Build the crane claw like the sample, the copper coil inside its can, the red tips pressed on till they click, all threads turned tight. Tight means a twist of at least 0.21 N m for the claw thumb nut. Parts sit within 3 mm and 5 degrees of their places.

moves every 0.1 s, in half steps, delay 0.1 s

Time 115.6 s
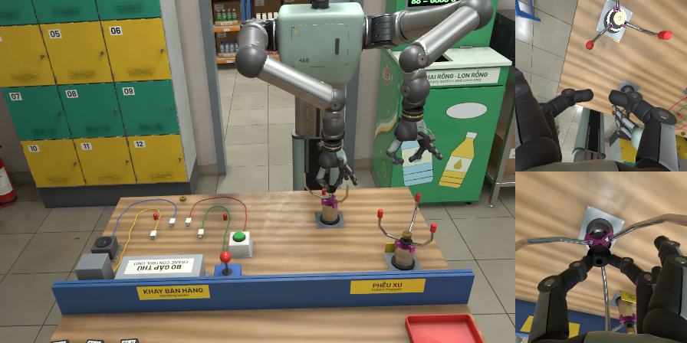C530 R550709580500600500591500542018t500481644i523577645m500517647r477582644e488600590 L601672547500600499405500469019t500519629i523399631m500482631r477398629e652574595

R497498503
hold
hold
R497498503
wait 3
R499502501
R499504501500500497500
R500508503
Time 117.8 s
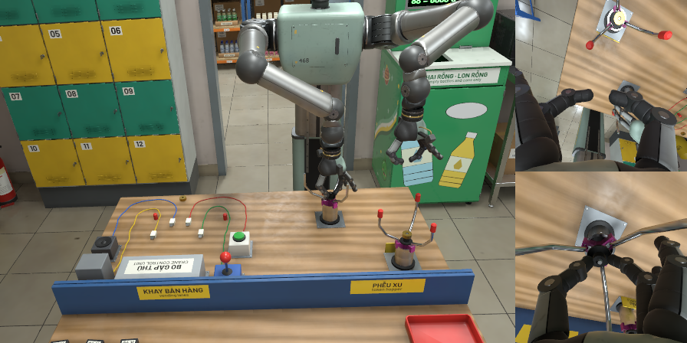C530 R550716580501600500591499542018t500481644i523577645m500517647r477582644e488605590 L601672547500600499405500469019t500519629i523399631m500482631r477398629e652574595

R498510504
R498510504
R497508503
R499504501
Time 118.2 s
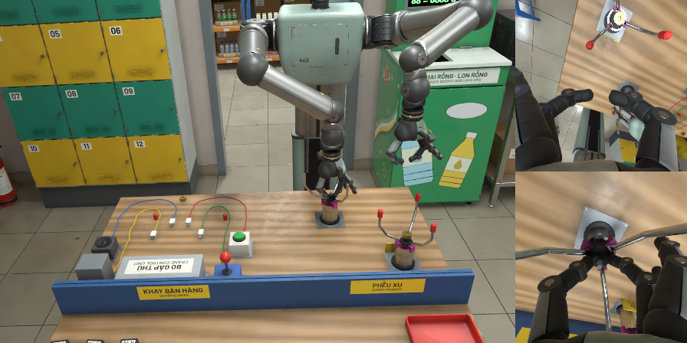C530 R550719580501600500591499542018t500481644i523577645m500517647r477582644e489607590 L601672547500600499405500469019t500519629i523399631m500482631r477398629e652574595

R497504503
hold
R499498501
hold
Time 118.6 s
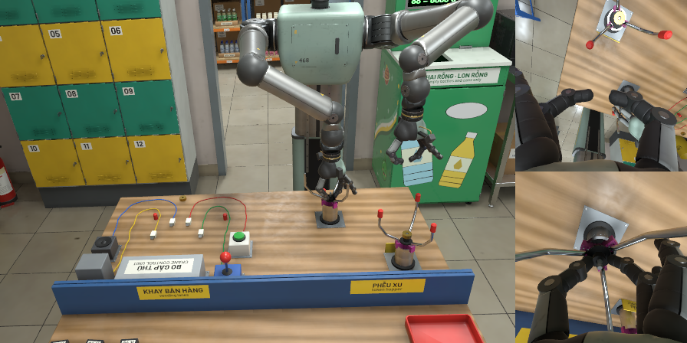C530 R550719580501600500591499542018t500481644i523577645m500517647r477582644e489607590 L601672547500600499405500469019t500519629i523399631m500482631r477398629e652574595

hold
hold
hold
hold
R498498504r500499500
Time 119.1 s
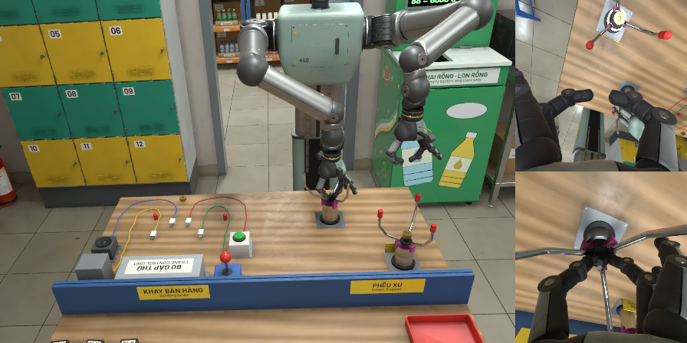C530 R550719580501600500591499542018t500481644i523577645m500517647r477582644e489607590 L601672547500600499405500469019t500519629i523399631m500482631r477398629e652574595

Rt500509496i500504498m500484493r500502499
Rt500502499i500515492m500494497r500511493
Rt500496500i500520488m500503499r500514492
Rt500495501i500518489m500506500r500513491
R499496501t500495501i500513490m500507501r500512491
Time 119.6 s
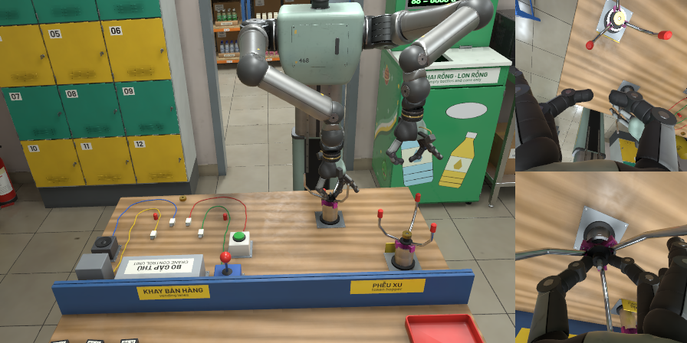C530 R550719580501600500591499542022t500479644i523596635m500519646r477594636e489607590 L601672547500600499405500469019t500519629i523399631m500482631r477398629e652574595

R499490501m500505501r500509493
R497482503t500499500m500502500
R497466503
R499452501i500502498m500499500
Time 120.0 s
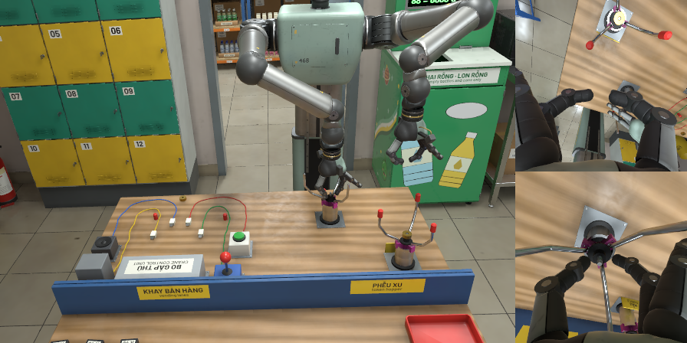C530 R550715580501600500591499542029t500476645i523598633m500523647r477602630e488604590 L601672547500600499405500469019t500519629i523399631m500482631r477398629e652574595

R499440501
R497432503501500499500i500502498
R499428501i500505495
R496424501t500498500m500502500e488448505
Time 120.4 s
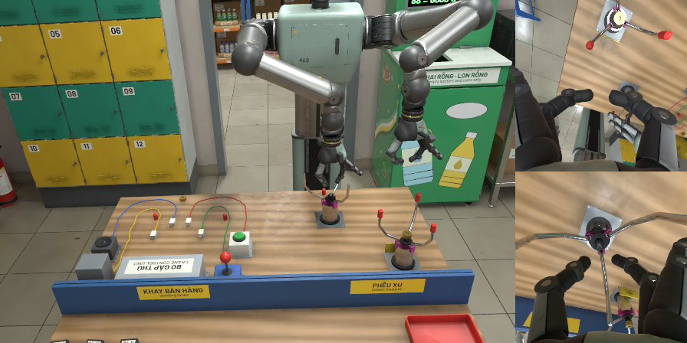C530 R550703579502600501591498542028t500476645i523597634m500522647r477602630e485598590 L601672547500600499405500469019t500519629i523399631m500482631r477398629e652574595

R479422503500498500500t500495500m500505500
R459422505500492500500t500494500m500506500
R430448513504478499500m500504500
R407478517507464499500
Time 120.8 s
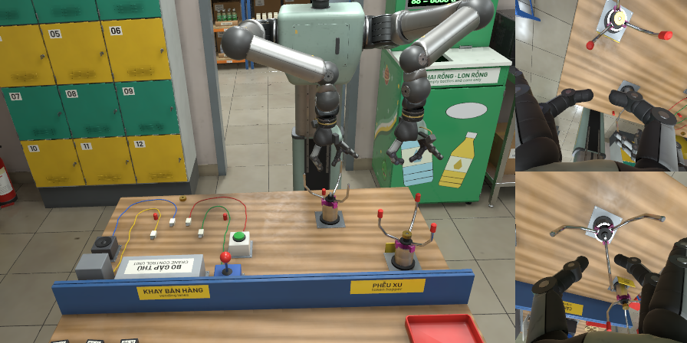C530 R544686580502600501588498547037t500472645i523598633m500527647r477602630e478586592 L601672547500600499405500469019t500519629i523399631m500482631r477398629e652574595

R390500520506460497500t500499500e410486529
R384510522506462497500e402490536
R384518528504466499500e404500540
R386522529501470499500e410506544
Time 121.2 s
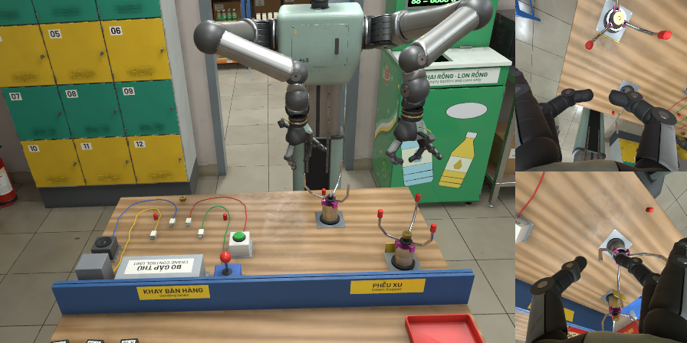C530 R517687585503600507569493572040t500470645i523598633m500528647r477602630e452582601 L600672547500600499405500469019t500519629i523399631m500482631r477398629e652574595

R388526529501474499500e414510549
R387528531501476499500e417514555
R385532532501476499500e420516560
R388532532500478500500e418530567
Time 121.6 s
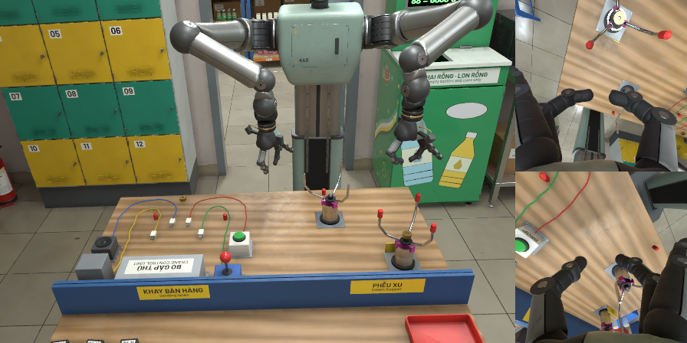C530 R496693591503600508556491582040t500470645i523598633m500528647r477602630e437584610 L601672547500600499405500469019t500519629i523399631m500482631r477398629e652574595

R390534534500480500500e418544576
R391536535500480500500e426554582
R391538535500480500500e434546585
R392538537499480499500e441542592
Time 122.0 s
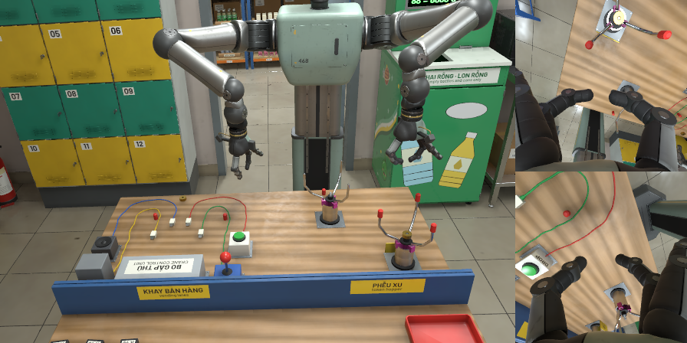C530 R471701598503600509542491590040t500470645i523598633m500528647r477602630e419593628 L600672547500600499405500469019t500519629i523399631m500482631r477398629e652574595

R395538537497482500500e454536589
R395542540499482501500e462536589 Le496504496
R399542538497482500500e473530582
R396544541496482501500e480526581
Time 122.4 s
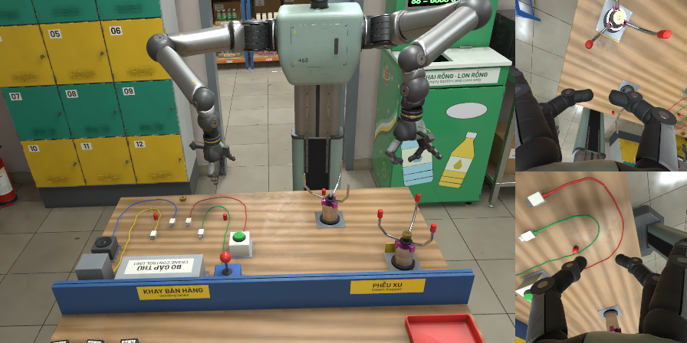C530 R444712607503600508528491596040t500470645i523598633m500528647r477602630e407603654 L600672547500600499405500469019t500519629i523399631m500482631r477398629e652574595

R402544541496480501500e486524573
R399546544496480501500
R403548543494480500500
R411550542493478501500
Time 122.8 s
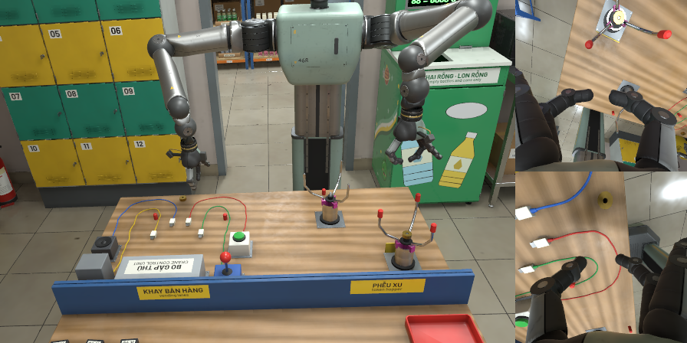C530 R422722616503600505513494599040t500470645i523598633m500528647r477602630e404607670 L600672547500600499405500469019t500519629i523399631m500482631r477398629e652574595

R428550537493478504500
R451544526493482504500
R477536513494490503500i500502498
R494528505
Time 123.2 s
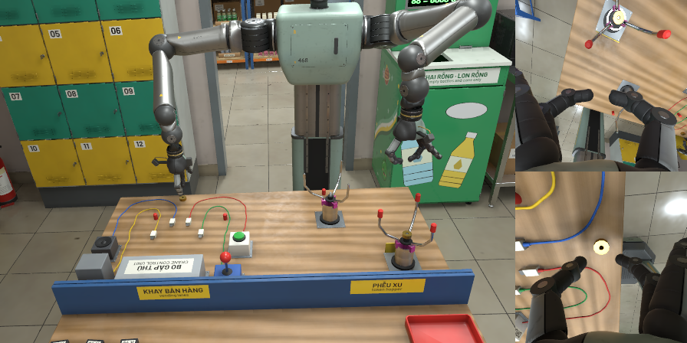C530 R410733622501600501500499600040t500470645i523598633m500528647r477602630e404608674 L600672547500600499405500469019t500519629i523399631m500482631r477398629e652574595

R503512500i500505496
R504502502500500500500
hold
hold
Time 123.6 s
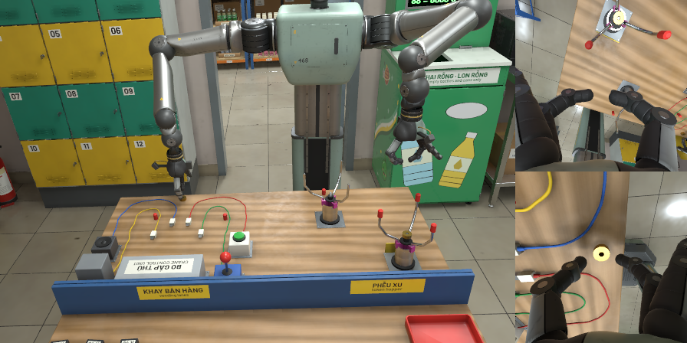C530 R410735621501600500500500600040t500470645i523600631m500528647r477602630e404609673 L600672547500600499405500469019t500519629i523399631m500482631r477398629e652574595

Ri500502498
hold
R503498500
R504498499i500502498
hold
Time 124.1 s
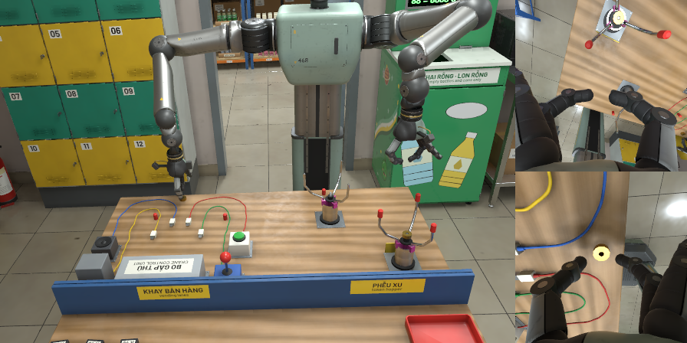C530 R411735621501600500500500600040t500470645i523601631m500528647r477602630e404609673 L600672547500600499405500469019t500519629i523399631m500482631r477398629e652574595

Ri500503497
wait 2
Lt500502502i500499499m500498502r500501501
Lt500514511i500506504m500486511r500508506
Lt500531517i500514510m500466517r500518513
Lt500545515i500522513m500456514r500524515
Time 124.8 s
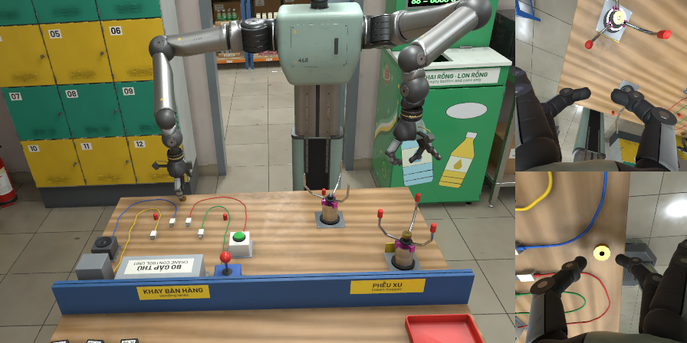C530 R411735621501600500500500600040t500470645i523601631m500528647r477602630e404609673 L600672547500600499405500469045t500531639i523407637m500468642r477405635e652574595

Lt500542507i500516509m500462506r500521512
Lt500527500i500507503m500478500
Lt500516497i500500499m500487498
Li500497497
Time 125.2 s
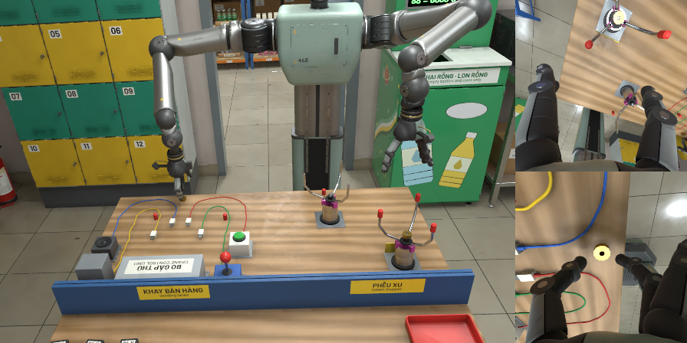C530 R411735621501600500500500600040t500470645i523601631m500528647r477602630e404609673 L600672547500600499405500469123t500571646i523427649m500430648r477425646e652574595

Li500496497
R503502503 Lt500498499i500502497m500503499r500504500
R504508504 Lt500493499i500505497m500507499r500508500
R504516504499500501500 Lt500491499i500509497m500509499r500510500
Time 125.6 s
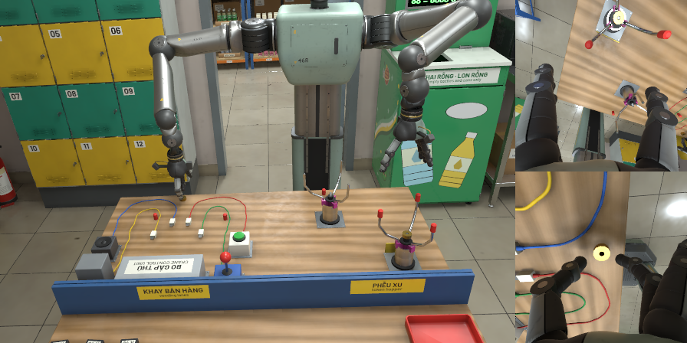C530 R411736621501600500500500600040t500470645i523601631m500528647r477602630e404609673 L600672547500600499405500469126t500573645i523430649m500429647r477428647e652574595

R503526506 Lt500490500i500507498m500510500r500510500
R503526506t500504500i500502498m500496500e503516486 Lt500491500i500507499m500510500r500510500
R503518503t500505500m500495500 Lt500492500i500508500m500511500r500510500
R503508503t500505500m500495500 Lt500494500i500510500m500511500r500511500
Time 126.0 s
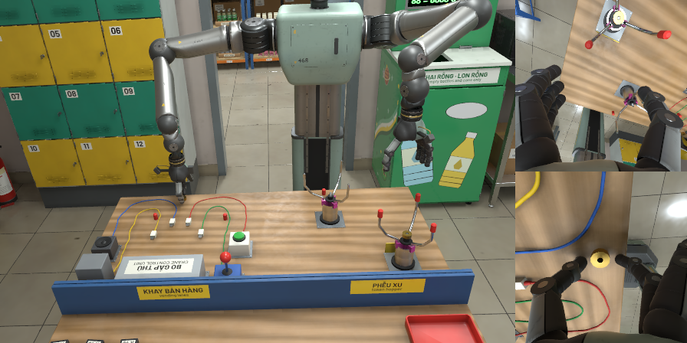C530 R411741622500600500500500600035t500473645i523600632m500525647r477602630e404612670 L600672547500600499405500469099t500560645i523441647m500443647r477443647e652574595

Rt500505500m500495500 Lt500494500i500511500m500511500r500511500
Rt500505500m500495500 Lt500493500i500512500m500511500r500512500
Rt500505500m500495500 Lt500493500i500511500m500512500r500512500
Rt500505500m500495500 Lt500492499i500511500m500512500r500512500
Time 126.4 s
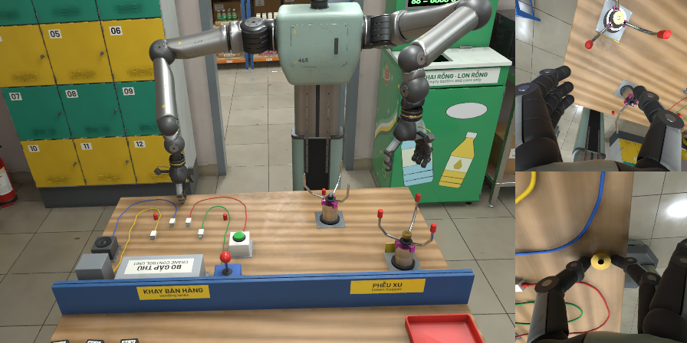C530 R411742622500600500500500600025t500478645i523600632m500520647r477602630e404612670 L600672547500600499405500469079t500554646i523455647m500457647r477456647e652574595

Rt500503499m500495498 Lt500491499i500512500m500512500r500512500
Rt500508497i500500499m500485494r500498501 Lt500490500i500512500m500512500r500512500
Rt500514494i500497502m500476489r500495504 Lt500490500i500512500m500510500r500511500
R501494501t500517493i500495504m500475489r500493506 Lt500490500i500505500m500505500r500505500
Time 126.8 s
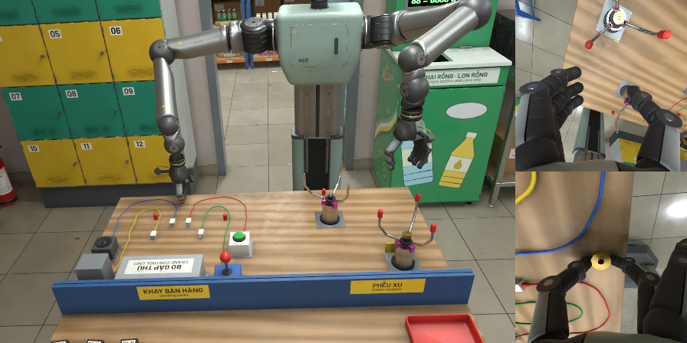C530 R411742622500600500500500600021t500479645i523597634m500518646r477597634e404612670 L600672547500600499405500469056t500544645i523468647m500470647r477470647e652574595

R501488501i500495504r500494504 Lt500490500i500505500m500504500r500504500
R504474499500498497500i500497502r500496503 Lt500489500i500503500m500502500
R509458495502494493500i500498502r500497502 Lt500495500i500501500m500501500r500501500
R523446484505490487500i500498501r500495503 Lt500496499i500504499m500503499r500503499
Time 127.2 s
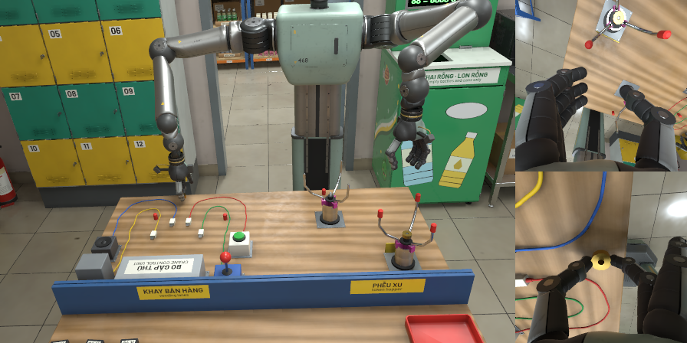C530 R412737621503600500498500600021t500480644i523591639m500518646r477591638e404610672 L600672547500600499405500469042t500534645i523473647m500474647r477474647e652574595

R545440464506486483500i500498501r500497502 Lt500499500i500501500m500501500r500501500
R564438449506484483500r500497502 Lt500495500
R577440442503484486500r500496502 Lm500499500r500499500
R586442443502486487500r500498501 Lt500496499i500502499m500502499r500502499
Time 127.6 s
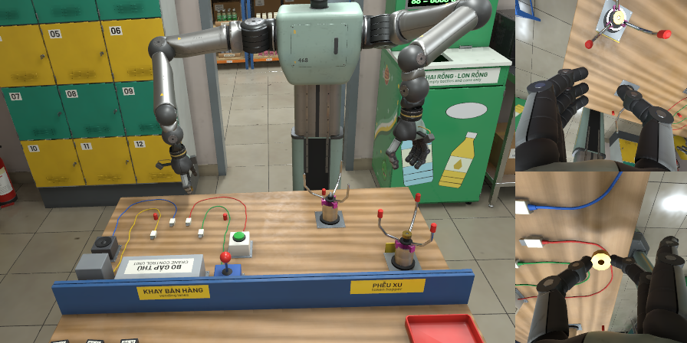C530 R424724611514599505487497599021t500480644i523585643m500518646r477587641e404609667 L600672547500600499405500469038t500530645i523474647m500475647r477475647e652574595

R590442444502488490500r500498501 Lt500490498i500506499m500505499r500505499
R591444449500488492500r500497501 Lt500499500i500500501m500499500r500499500
R591448449500488492500e514490433 Li500498501
R594450452500488492500
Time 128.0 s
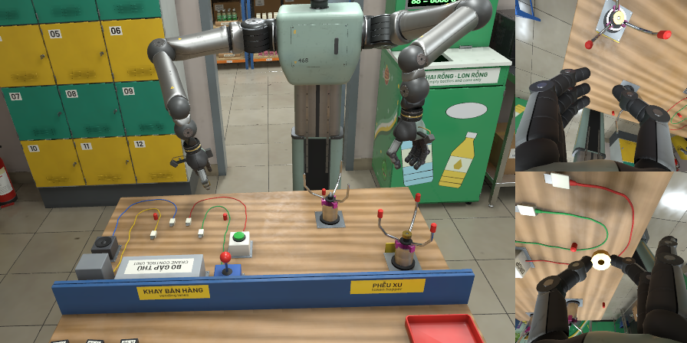C530 R444712599520598507477497597021t500480644i523584643m500518646r477582643e406607655 L600672547500600499405500469033t500526644i523475647m500476646r477476646e652574595

R597450452499490493500r500496502
R598454456499490496500
R602454458499488496500
R605454460499488496500
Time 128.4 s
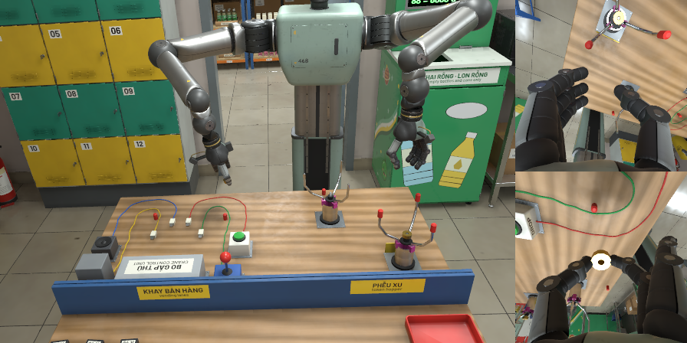C530 R463703590523597508470499595021t500480644i523584643m500518646r477579645e410606645 L600672547500600499405500469035t500528645i523474647m500474646r477474646e652574595

R605458463497488497500
R608460466497488497500e547484418
R609462471497488497500
R609464473496488498500
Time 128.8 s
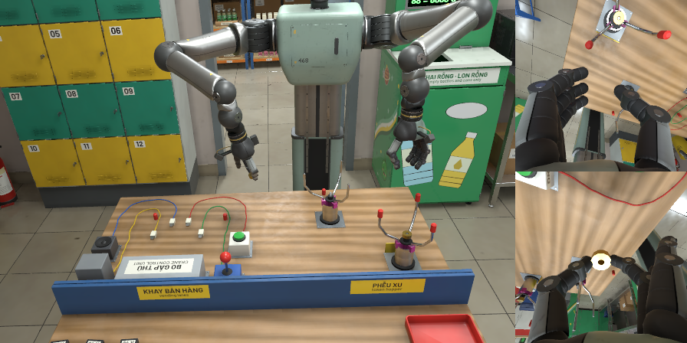C530 R489693581524597509460501592021t500480644i523584643m500518646r477579645e421603624 L600672547500600499405500469036t500528645i523474647m500474646r477474646e652574595

R611466479494486500500
R611470485496486501500
R615474489494486503500
R616478493493484504500e592478432
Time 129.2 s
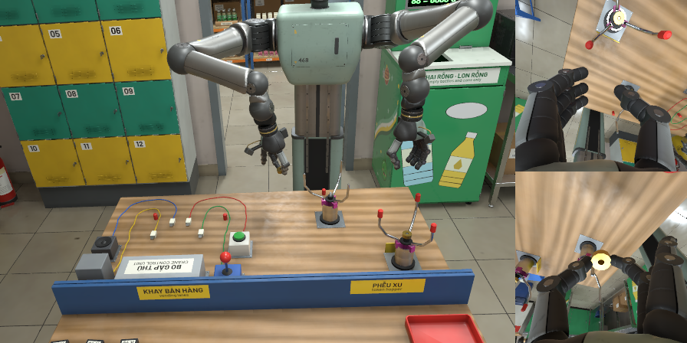C530 R514687577522597508451504587021t500480644i523584643m500518646r477579645e437601608 L600672547500600499405500469036t500528645i523474647m500474646r477474646e652574595

R615482500493482504500e606458438
R614488509491478508500e616460442
R615496516490476512500e628474447
R601512521489472518500e640468458
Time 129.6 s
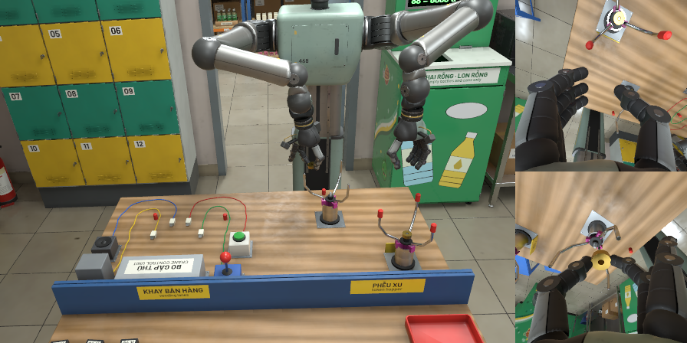C530 R539685577514599505437505578021t500480644i523584643m500518646r477579645e462593595 L601672547500600499405500469036t500528645i523474647m500474646r477474646e652574595

R575528523488468522500e640470472
R543552517489476521500e607502483
R515576511495488510500e558542490
R498584504
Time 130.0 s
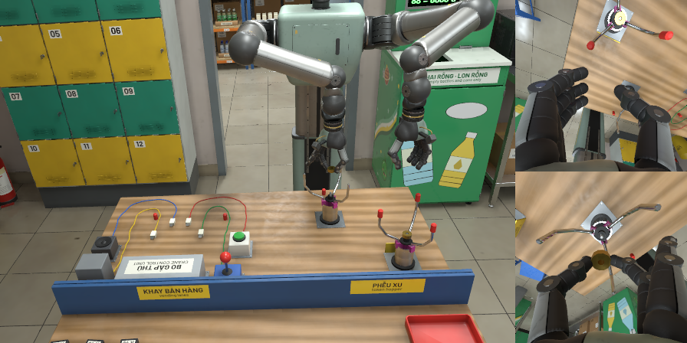C530 R551696580499600500424499565021t500480644i523584643m500518646r477579645e485593591 L601672547500600499405500469036t500528645i523474647m500474646r477474646e652574595

R493572501
R496554504e503552497
R500534506
R500518503
